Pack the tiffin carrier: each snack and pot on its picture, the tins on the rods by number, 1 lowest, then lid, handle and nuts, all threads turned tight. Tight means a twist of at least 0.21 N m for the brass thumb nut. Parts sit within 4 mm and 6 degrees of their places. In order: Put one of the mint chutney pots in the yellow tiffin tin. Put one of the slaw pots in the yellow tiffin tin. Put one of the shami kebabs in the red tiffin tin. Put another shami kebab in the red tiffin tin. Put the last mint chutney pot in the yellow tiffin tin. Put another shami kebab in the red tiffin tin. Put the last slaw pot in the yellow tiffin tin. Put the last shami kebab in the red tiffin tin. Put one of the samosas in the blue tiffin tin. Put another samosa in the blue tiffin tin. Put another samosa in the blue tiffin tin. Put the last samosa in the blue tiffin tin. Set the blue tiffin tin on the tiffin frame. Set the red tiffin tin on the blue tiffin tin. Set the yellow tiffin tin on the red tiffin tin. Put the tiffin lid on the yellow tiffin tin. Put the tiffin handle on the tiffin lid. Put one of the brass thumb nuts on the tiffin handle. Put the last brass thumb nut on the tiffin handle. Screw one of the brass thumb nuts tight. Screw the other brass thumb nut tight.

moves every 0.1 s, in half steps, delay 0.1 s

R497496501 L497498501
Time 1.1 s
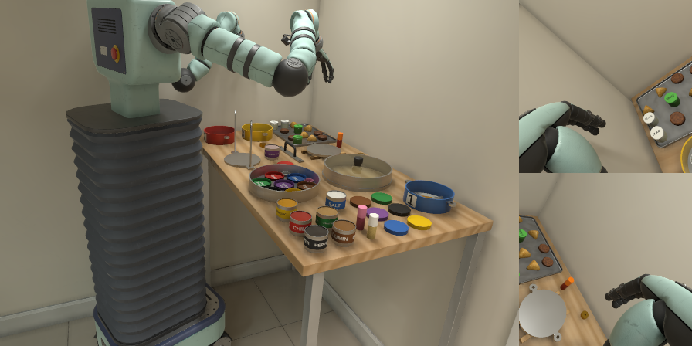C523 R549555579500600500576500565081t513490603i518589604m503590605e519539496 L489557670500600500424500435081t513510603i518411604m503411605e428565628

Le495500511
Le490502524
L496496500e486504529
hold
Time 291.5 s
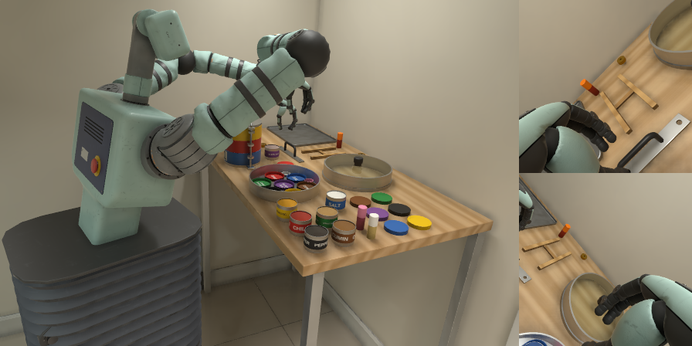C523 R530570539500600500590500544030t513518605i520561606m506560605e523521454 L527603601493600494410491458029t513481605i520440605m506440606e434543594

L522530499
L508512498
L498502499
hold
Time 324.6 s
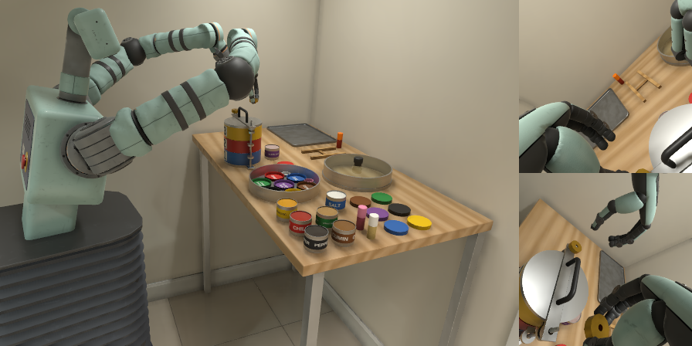C523 R497567561518598497516500599022t512523605i520557605m506557605e486536466 L482566597500600500412500453034t513484605i520437605m506438606e390537602

hold
hold
R494508499 L497496498500494500500
R490522501501500503500 L494498499500488500500
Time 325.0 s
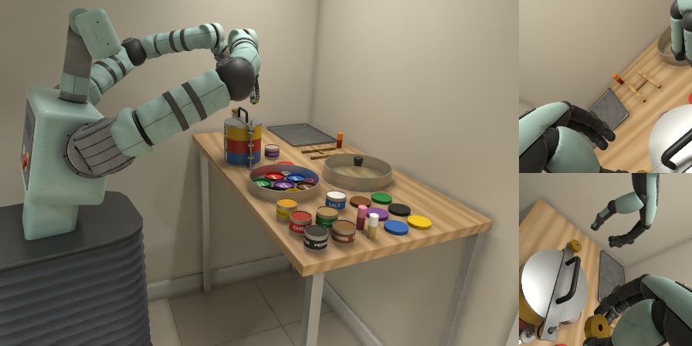C523 R497568561518598497516500599022t512523605i520557605m506557605e486536466 L483567597499600500412499453034t513484605i520437605m506438606e390538602

R491538504501500506500 L496500500500480500500
R493548503501500506500 L496500500501474498500
R496542500 L496500500501472498500
R497528498 L496502500500470500500
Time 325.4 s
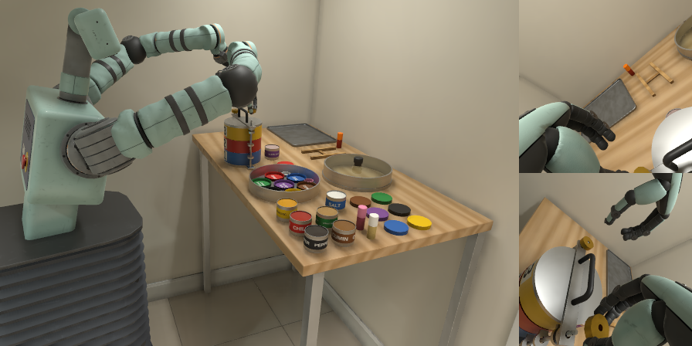C523 R495576562515599497516500599022t512523605i520557605m506557605e488540467 L482567598500600500419500441034t513484605i520437605m506438606e391536600

L494502499500470500500
R497500498 L494504499502472501500
L494504501502472501500
L494506501500470500500
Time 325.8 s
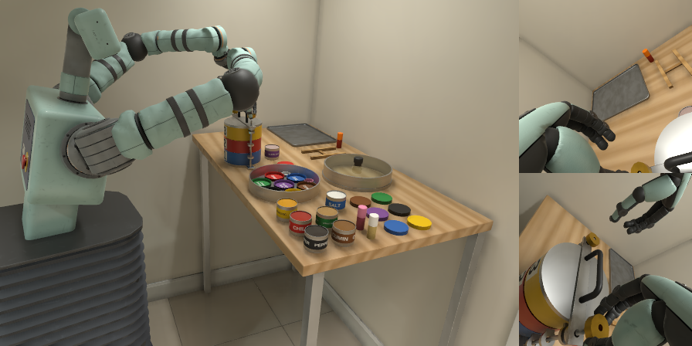C523 R495580562515599497516500599022t512523605i520557605m506557605e488542466 L481569598500600500437500423034t513484605i520437605m506438606e393533598

L496510500500470500500
L496510500500470500500
L494514499500472500500
L493520500500474500500
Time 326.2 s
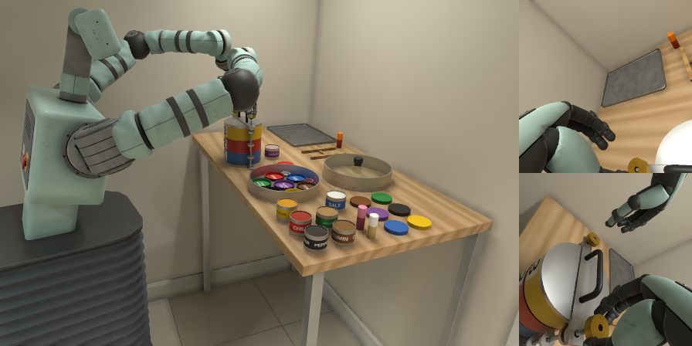C523 R495580562515599497516500599022t512523605i520557605m506557605e488542467 L480572599500600500456500410034t513484605i520437605m506438606e396531595

L496524500502482501500
L497522498502490501500
L497512498
hold
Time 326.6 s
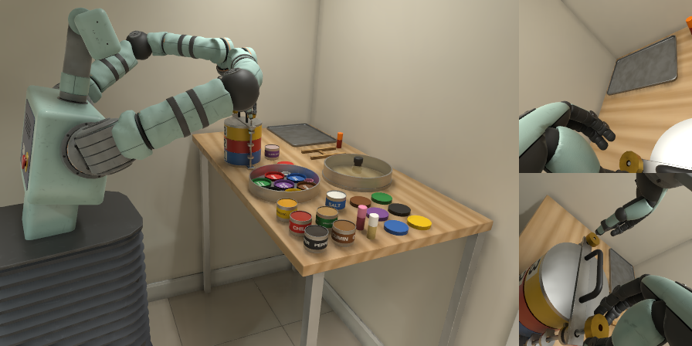C523 R495580562515599497516500599022t512523605i520557605m506557605e488542467 L480577599500600500468500405034t513484605i520437605m506438606e398531593

hold
L498496499
hold
R499504497499500502500
R498510499
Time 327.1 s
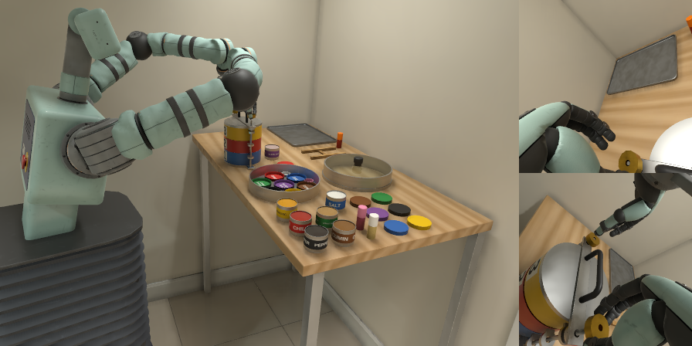C523 R495580562514599497516500599022t512523605i520557605m506557605e488542467 L480577599500600500467500405034t513484605i520437605m506438606e398532593

R498512499
R497512498t502508498m499496498
R498512496
R499510497
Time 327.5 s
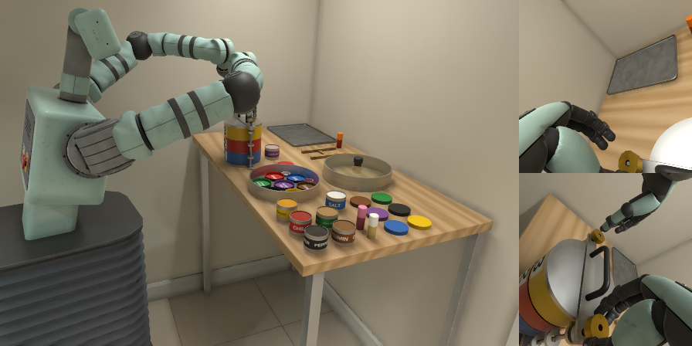C523 R495584562514599497516501599022t513523605i520557605m506557605e489544467 L480577599500600500467500405034t513484605i520437605m506438606e398532593

R498506499
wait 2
Rt500506499i500497500m500497500
Rt500502500i500499500m500499500
Rt500499500i500501500m500501500
Rt500499500
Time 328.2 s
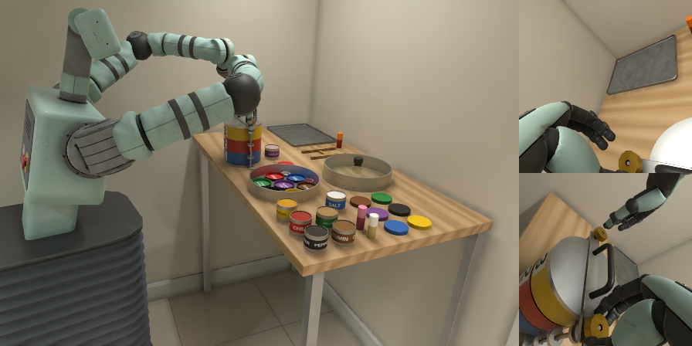C523 R495585562514599497516501599024t513521605i520558605m505558605e489545467 L480577599500600500467500405034t513484605i520437605m506438606e398532593

Rt500498500i500502500m500502500
Rt500498500i500503500m500503500
Rt500496500i500504500m500504500
Rt500496500i500502500
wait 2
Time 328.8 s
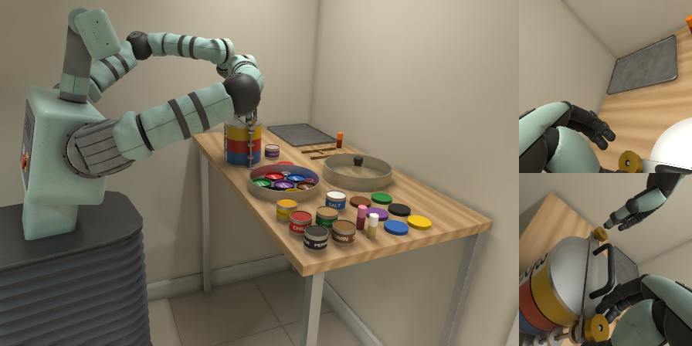C523 R495585562514599497516501599032t513517605i520562605m505562605e489545467 L480577599500600500467500405034t513484605i520437605m506438606e398532593

L497500498
R499496497501500503500i500501500 L498516496
R499496497502500508500t499500500 L499530497499500497500
R500496500503500514500 L499532497
R500496500504502517500 L498526499
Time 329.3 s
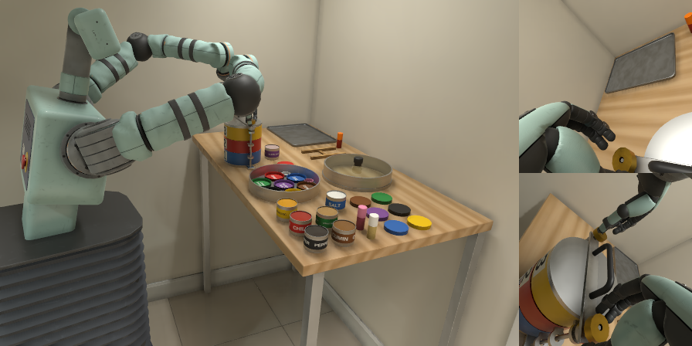C523 R495585562511599497516501599033t513516605i520562605m505562605e490545466 L480581599500600500467500405034t513484605i520437605m506438606e398533594

R499496497503502514500 L498514499
R499496497504500509500
hold
R497496498501500503500
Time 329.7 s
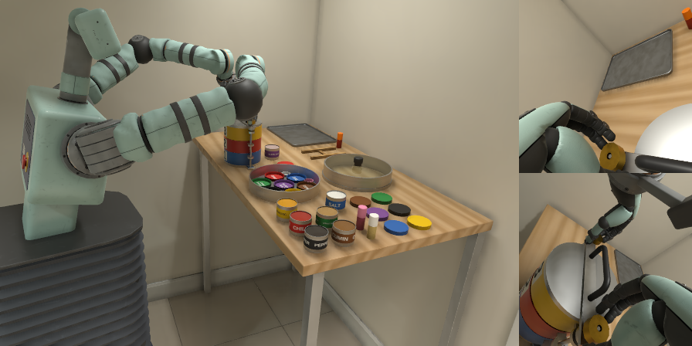C523 R495585562501600500516500599034t512516605i520563605m505562605e491547466 L480585599501600500467500405034t513484605i520437605m506438606e399535595

hold
hold
R499498497t500504500i500498500m500498500 Lt500496500i500503500m500504500
R501500498t500506500i500495500m500496500 L497498501t500494500i500505500m500506500
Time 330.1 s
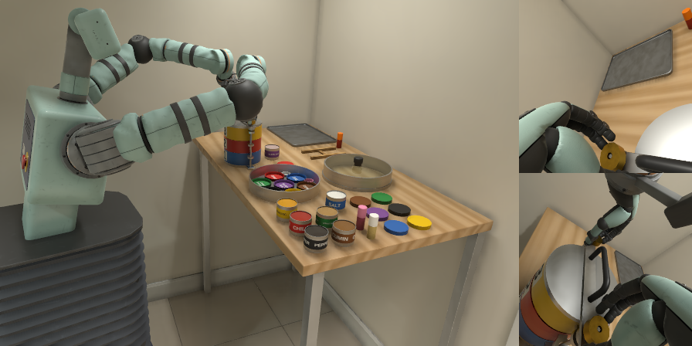C523 R495585562499600500516500599033t512516605i520563605m505562605e491548466 L480585599501600500467500405034t513484605i520437605m506438606e399535595

Rt500506500m500496500 Lt500494500i500505500m500506500
R498498499500502500500i500495500m500496500 L497496498500502500500t500498500i500501500m500502500
R497496498500506500500t500505499i500499500m500499500 L497496498500506500500t501490497i499505499m499505498
R497496498500510500500t501515496i499495499m500495498 L498496499500510500500t501481494i499509498m499510496
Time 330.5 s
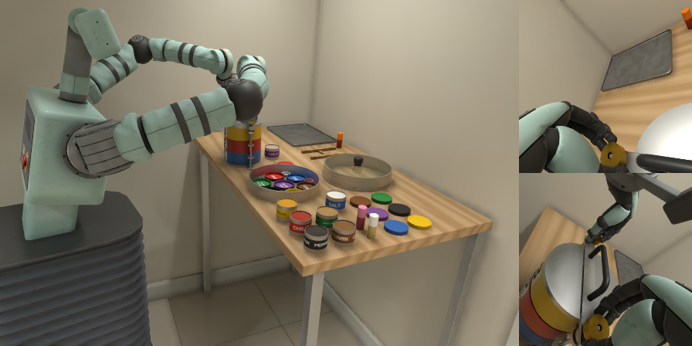C523 R495585562499600500517500599025t513520605i520558605m505558605e491548466 L480585599501600500467500406025t513479605i520442605m506442606e398535595

R498496499500520500500t502521493i499492498m500493497 L498496499500520500500t502479493i499510497m499511495
R497496501501534498500 L498496499500534500500t501484495i499507498m500509497
R497496501498558499500i499492497m500493497e476456516 L498496499500558500500t501487496i499505498m500507497
R497496501498578499500t503518494 L498496499500578500500i499504499
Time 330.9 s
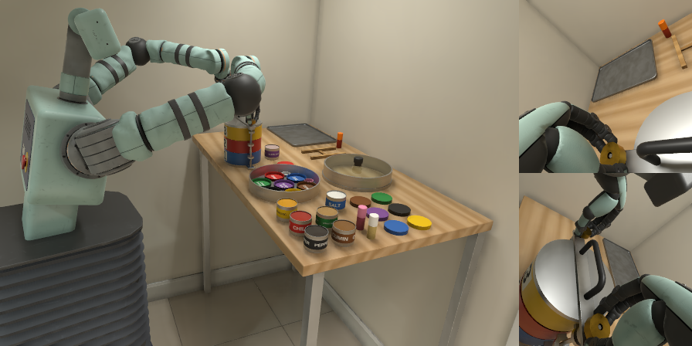C523 R495585562499600500538500593020t511524604i520557605m505556604e490545466 L480585599500600500447500415020t513477604i520444605m505443605e395537598

R497496501500588500500t504517495i498493498m500494498 L497496501501588498500t500489497m500506498
R499496502500590500500 L497496501501588498500
R500496500498590499500 L498496499500588500500t499487496i500505499m500507498
R500496500499590497500 L498496499500588500500t499485495i499506498m500508497
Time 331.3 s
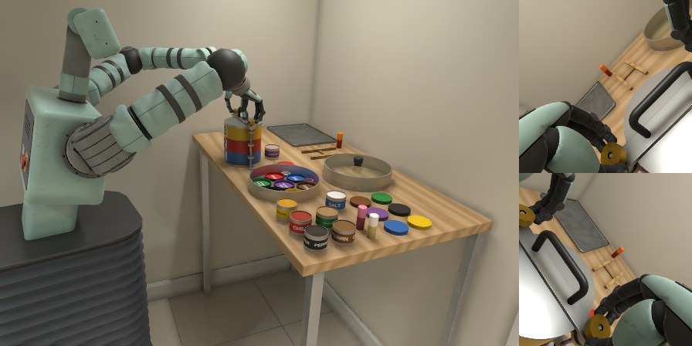C523 R495586562499600500587501550021t511523604i520556605m505556604e480533474 L479585599500600501406500466021t514477604i520444605m505443605e386546607

R500496500499590497500t504516495i499494499m500495499 L500496500500590500500t499484495i499507498
R501496498498590499500 L501496498500590500500
R501496498498590499500t504515495 L501496498498588499500t499485496
R499496497499582497500t503514496m500496499 L499496497498582499500
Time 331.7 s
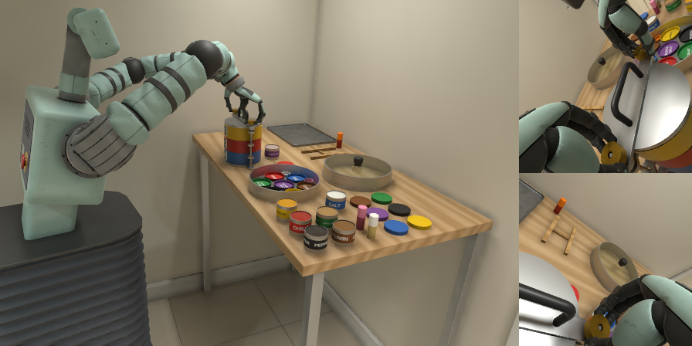C523 R495585563499600500599501484021t512523604i520557605m505556605e467530489 L479585599500600501405500532020t514477604i520443605m505443605e386555610

R499496497501552498500t503513496i500495498 L500496496500552500500e536514485
Rt503512497 L500496496500520500500t498486496
R499498494 L500496493t498487496i499506498m500507497
Rt504513496i499495499 L499496494t497493498i500503499m501504498
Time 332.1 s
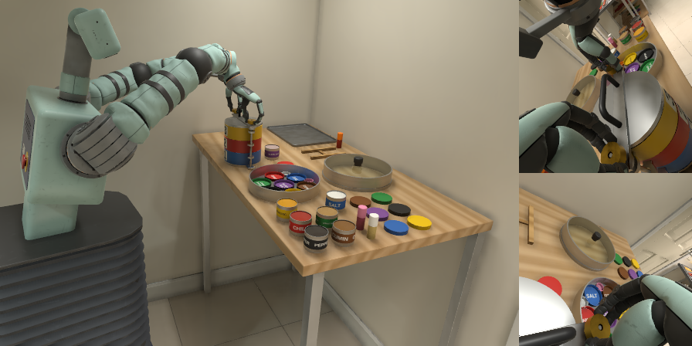C523 R495585563499600500589501454021t511523604i520557605m505557605e459535499 L480585599501600500420501560020t514477604i520444605m505443605e392558608

Rt504515496i499494499m500495498 Lt497492498
Rt504516495
Rt503513497m500494498 Lt499493498m500504499
R499496497500498500500t501504499i500498499m500498499 L500496496502498501500t500498500i500501500m500502500
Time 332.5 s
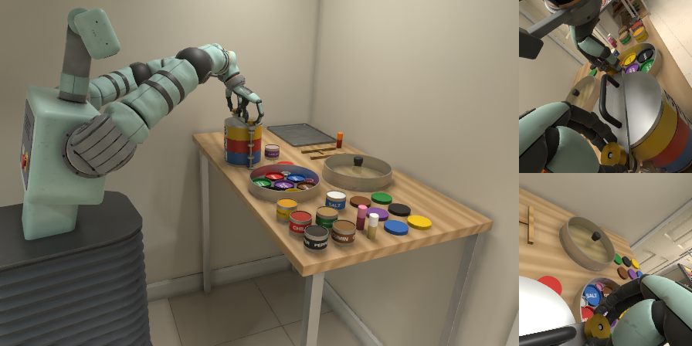C523 R495585563500600500589500454021t512524604i520557605m505557605e459535499 L480585599501600500420501560022t512477604i520444605m506443605e392558608

R499496497500494500500t500499500i500501500m500501500 L499496497502494501500t501500500i500499500m499500500
R499496497500486500500t500499500i500502500 L499496497500486500500t500501500i500498500m500498500
R499496497500474500500t500498500i500502500m500502500 L499496497498472499500t500501500i500498500m500498500
R500498496502446501500t501498500i500503500m500503500 L499496497500446500500t500502500i500497500m500497500
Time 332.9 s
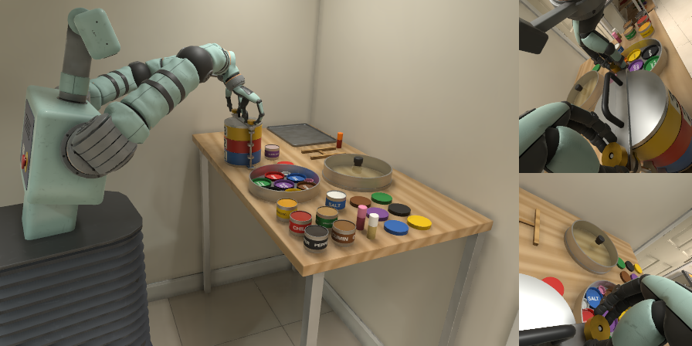C523 R495585563500600500592500462025t511521604i520558605m505558605e459534498 L480585599501600500415501553025t513480605i520442605m505442605e391558608

R500496496502420501500t501497500i500504500m500504500 L499496494499422502500t500503500i500497500m500496500
R499496494502410501500t500497500i500501500m500503500 L499494494500410500500
R499496494502408501500m500501500 L499494494500408500500t500503500
R500496496502408501500t500498500i499500500 L499496497497408501500i500499501e507452481
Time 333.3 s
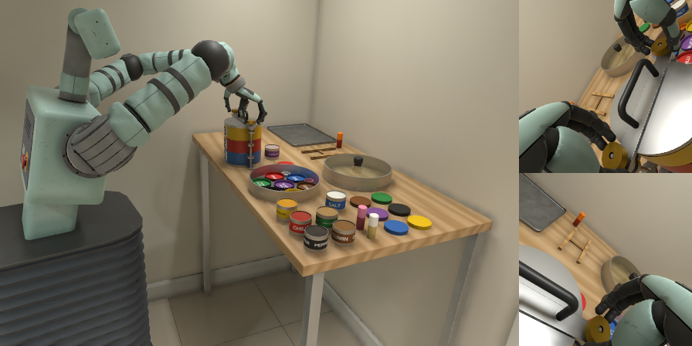C523 R495585563499600500598501520031t512518604i521561605m505562605e471529485 L480585599500600500400500496031t513482605i520439605m505438605e384552609

R499498497502408501500t501498500i500501500m500501500 L499498497497408501500
R499498497502406501500 L499498497500408500500i500499500
R500498496502408501500 L499496497500408500500
R500498496502408501500i500501500 L499496497499408502500
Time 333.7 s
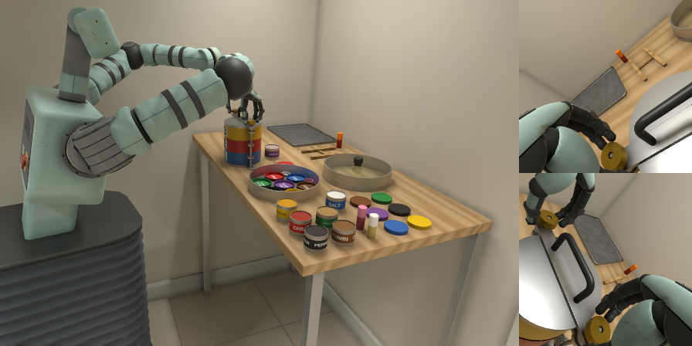C523 R495585563499600500561501579033t512516604i520562605m505563605e484537470 L480585599501600499426500433033t513484605i520438605m505438605e388541604

R501498498502414501500 L499496497499414502500
R501498498502448501500 L498496496500446500500
R499498497502482501500
L496496500500496500500
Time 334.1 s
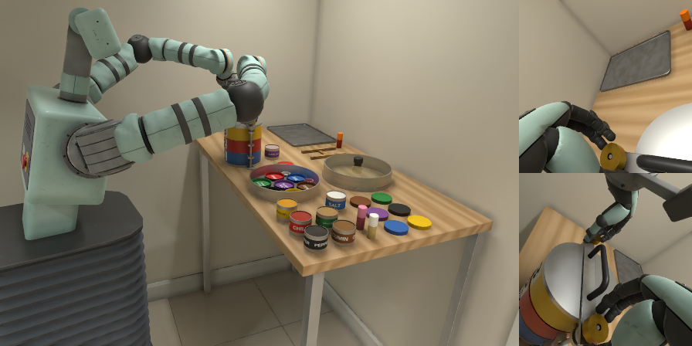C523 R496585562499600500516500599034t512516604i520562605m505563605e491548466 L480585599501600499467499406033t513484605i520438605m505438605e398535595

hold
hold
hold
R498498499
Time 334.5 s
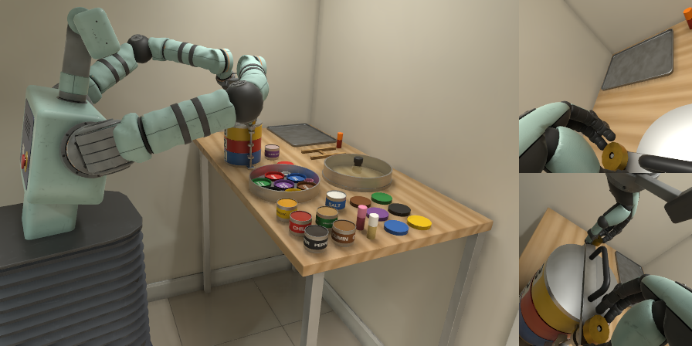C523 R495585562499600500515500599034t512516604i520562605m505563605e491549466 L480585599501600499468499405033t513484605i520438605m505438605e398534595

hold
L498496496
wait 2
L499498497
hold
Rt500505500i500496500m500496500 Lt500494500i500504500m500505500
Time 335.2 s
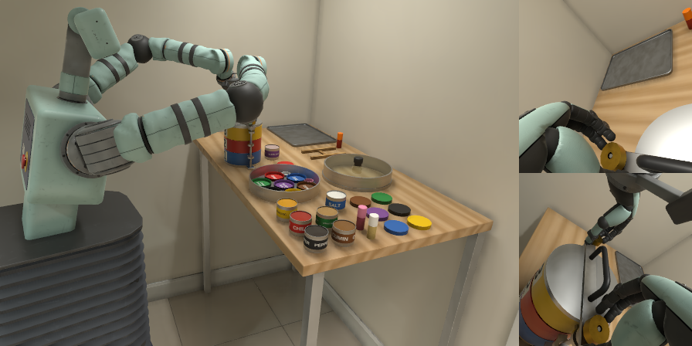C523 R495585563499600500516500599034t512516604i520562605m505563605e491549466 L480585599501600499468499405033t513484605i520438605m505438605e398534595

L497496501
Rt500505500m500496500 Li500504500m500505500
Rt500504500i500496500m500496500 Lt500497500i500504501m500503500
Rt501503499i499500500m500499500 Lt501486496i499505499m500507497
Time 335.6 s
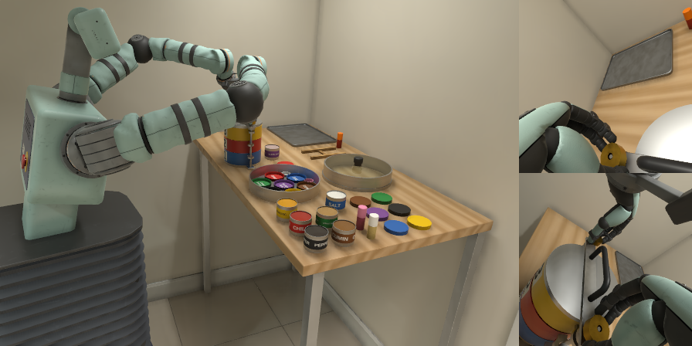C523 R495585563499600500516500599027t512520605i520559605m505559605e491549466 L480585599501600499468499405025t513479605i520441605m505442606e398534595

Rt502515496i499494499m500495498 Lt502473490i498511497m499513495
Rt503526491i498489497m500490496 Lt503471487i498512495m499515493
Rt502521493i499491498m500492497 Lt502476491i499509497m499512495
Rt503523492i499490497m499491497 Lt502478492m500513495
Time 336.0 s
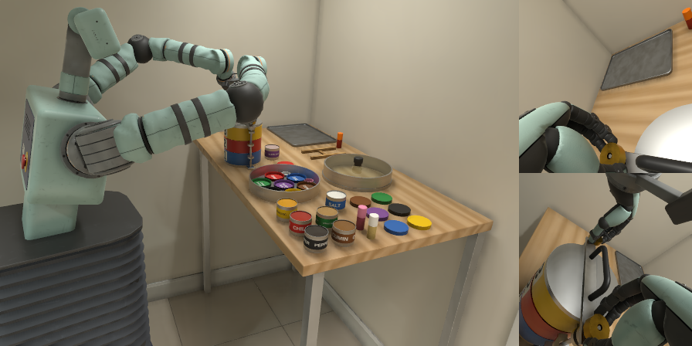C523 R495585562499600500516500599021t513523604i520557605m505556604e491549466 L480585599501600499468499405020t513476604i520445605m505443605e398535595

R497496501500502500500t503524491i499489497 L497496501500502500500t501486496i499506499m500509497
R497496501500504500500t503527489i498486496m499488496 L497496501500504500500t500489497i499503499m500507498
R497496501500508500500 L498496499500506500500t500491498i499502500m500506499
R497496501500516500500t503524492i498488497m500490497 L498496499500514500500t499493499i500502500m500505499
